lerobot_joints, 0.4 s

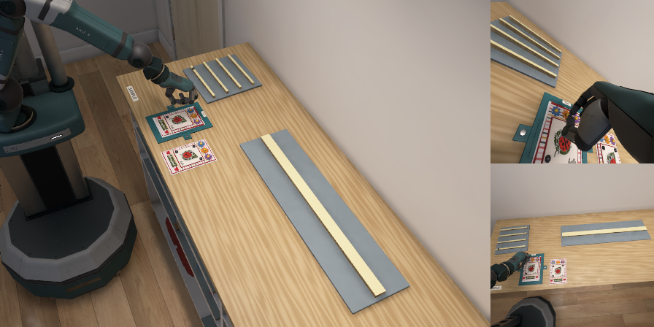R joints -68 18 110 15 -1, 253 518 49, 1 -1 -100, 36 93 0, 0, tips 18 36 106, 19 56 108, 7 43 69. Torso joints 470. Base. Camera 1435 180 1063, -62 29 -73, 43 90 0
{"j1.pos": -68.0, "j2.pos": 17.5, "j3.pos": 110.4, "j4.pos": 15.3, "j5.pos": -0.8, "grip.pos": 0, "thumb_x.pos": 17.8, "thumb_y.pos": 35.5, "thumb_z.pos": 105.8, "index_x.pos": 18.6, "index_y.pos": 55.7, "index_z.pos": 108.1, "middle_x.pos": 6.6, "middle_y.pos": 43.4, "middle_z.pos": 68.7, "t1.pos": 470.4, "forward.pos": 0.0, "left.pos": 0.0, "turn_left.pos": 0.0}

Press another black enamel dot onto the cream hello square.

{"j1.pos": -68.0, "j2.pos": 17.5, "j3.pos": 110.4, "j4.pos": 15.3, "j5.pos": -0.8, "grip.pos": 0, "thumb_x.pos": 18.3, "thumb_y.pos": 37.3, "thumb_z.pos": 105.2, "index_x.pos": 19.6, "index_y.pos": 52.7, "index_z.pos": 107.1, "middle_x.pos": 6.5, "middle_y.pos": 43.4, "middle_z.pos": 69.2, "t1.pos": 470.4, "forward.pos": -11.0, "left.pos": 0.0, "turn_left.pos": 0.0}
